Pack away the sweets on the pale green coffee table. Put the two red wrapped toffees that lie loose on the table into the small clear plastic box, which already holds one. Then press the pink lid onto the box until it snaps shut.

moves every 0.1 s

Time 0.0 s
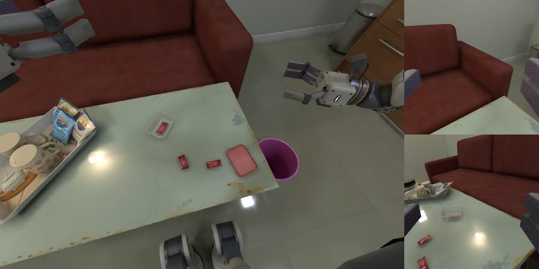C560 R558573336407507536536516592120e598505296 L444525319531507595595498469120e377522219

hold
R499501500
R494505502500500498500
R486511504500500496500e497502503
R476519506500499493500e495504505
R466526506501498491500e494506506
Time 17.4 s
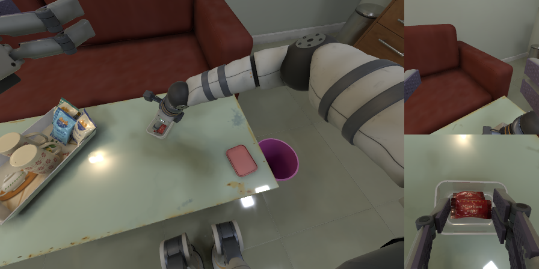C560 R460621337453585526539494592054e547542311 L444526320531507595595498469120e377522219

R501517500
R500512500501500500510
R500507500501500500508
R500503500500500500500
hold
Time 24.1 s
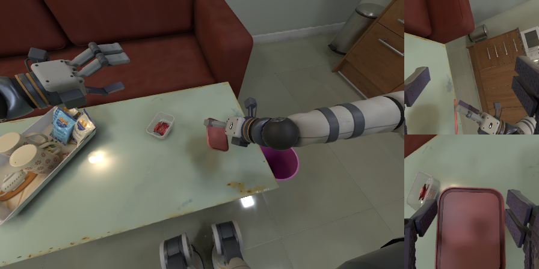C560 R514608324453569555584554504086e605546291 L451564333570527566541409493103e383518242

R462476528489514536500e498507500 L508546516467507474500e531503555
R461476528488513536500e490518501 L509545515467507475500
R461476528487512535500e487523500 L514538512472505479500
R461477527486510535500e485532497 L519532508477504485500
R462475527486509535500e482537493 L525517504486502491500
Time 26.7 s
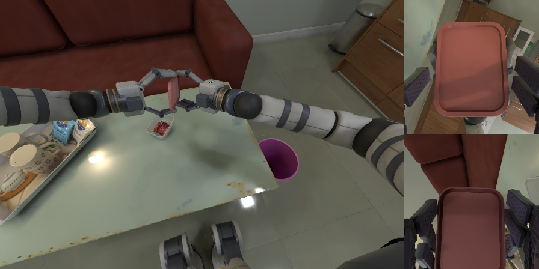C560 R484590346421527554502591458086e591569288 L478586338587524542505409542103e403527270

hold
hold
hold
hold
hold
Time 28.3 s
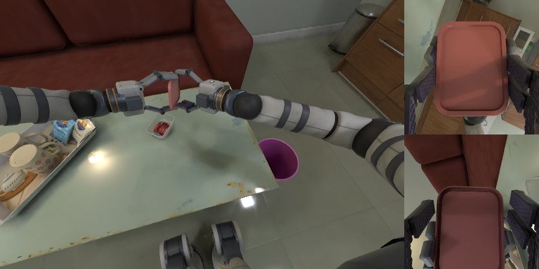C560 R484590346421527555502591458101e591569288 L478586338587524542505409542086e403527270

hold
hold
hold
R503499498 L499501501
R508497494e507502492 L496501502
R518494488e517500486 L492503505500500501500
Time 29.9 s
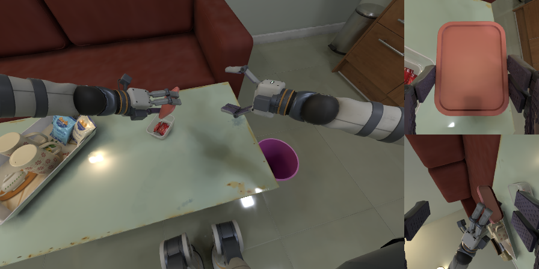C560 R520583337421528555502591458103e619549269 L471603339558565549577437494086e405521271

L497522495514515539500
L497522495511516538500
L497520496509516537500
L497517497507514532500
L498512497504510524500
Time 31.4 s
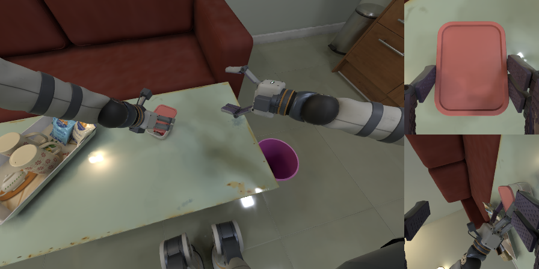C560 R520583337421527555502591458103e619549268 L460619335521584551592500461086e420515279

L487524497
L496521499
L499518499
L499514500
L500511500
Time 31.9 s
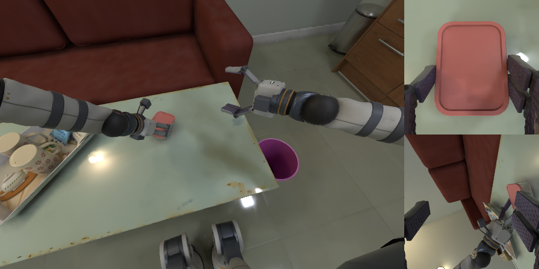C560 R520583337421527555502591458103e619550268 L458628335521583551592500462086e417524279

L500509500
L500509499
L500510499
L500511499
hold
L500510499
L500507499
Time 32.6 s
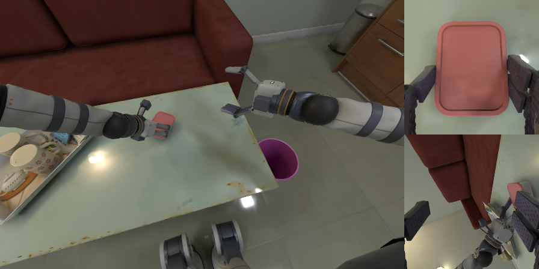C560 R520583338421527555502591458103e619550269 L458629335522582552592500462086e416527278

L500504499e508496504
L500503499
hold
hold
L500500500500500500500
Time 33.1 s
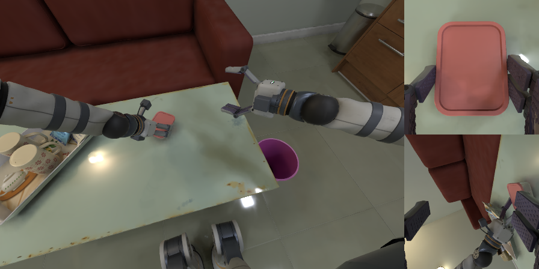C560 R520583337421527555502591458103e619550269 L458628335521583552592500462086e417526279

hold
hold
hold
L500500500500500500517
hold
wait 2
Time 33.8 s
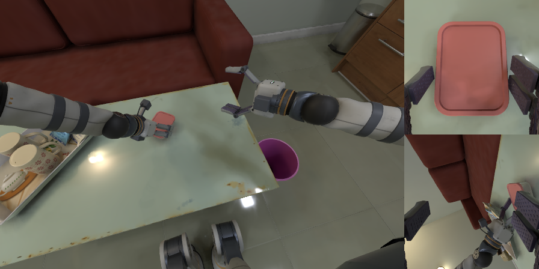C560 R520583337421527555502591458103e619550268 L458628335522583552592500461102e417526278

hold
L500498500499500500500
L500494499
L500485499498500500500
L499476497499500500517
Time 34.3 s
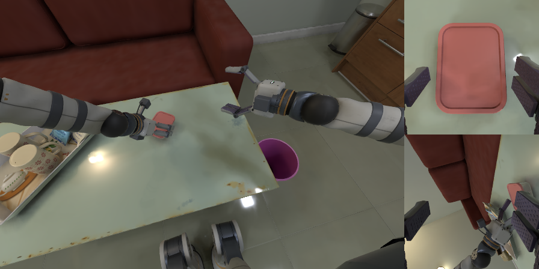C560 R520583337421527555502591458103e619550268 L458626335522583551592500461103e417523279

L497468494
L495465488
L492464480
L489463473
L487464470
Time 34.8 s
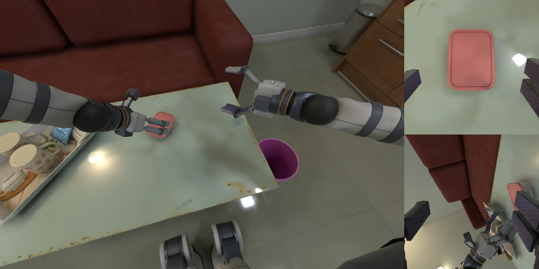C560 R520583337421527555502591458103e619550268 L455610328521583551592500462120e412507273

L488466471
L490474476
L493481483
L496490491
hold
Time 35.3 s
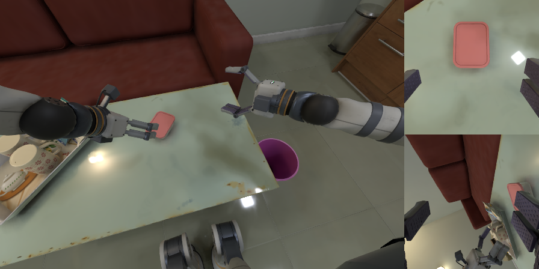C560 R520583337421527555502591458103e619550268 L451598318522583551592500462120e406496264

hold
hold
hold
L500500499
hold
hold
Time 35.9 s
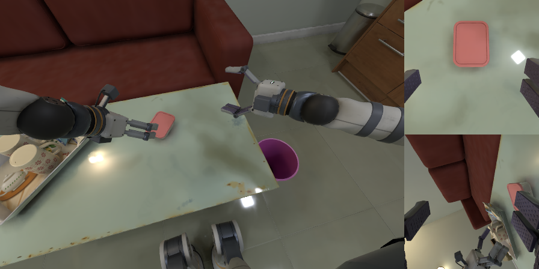C560 R520583337421527555502591458103e619550268 L450598317521583551592500462120e406496264

hold
hold
hold
hold
hold
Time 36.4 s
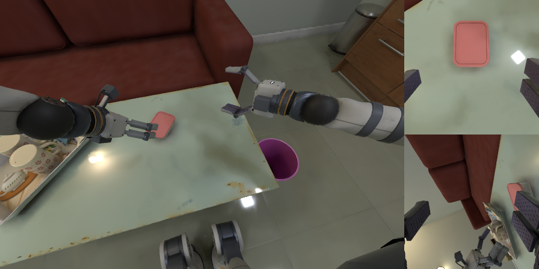C560 R520583337421527555502591458103e619550268 L451598317522583551592500462120e406496264

hold
hold
hold
hold
hold
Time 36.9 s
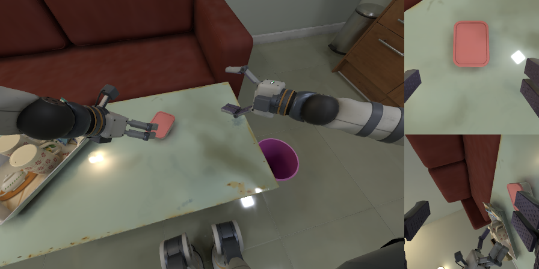C560 R520583337421527555502591458103e619550268 L451598317522583551592500462120e406496264

done
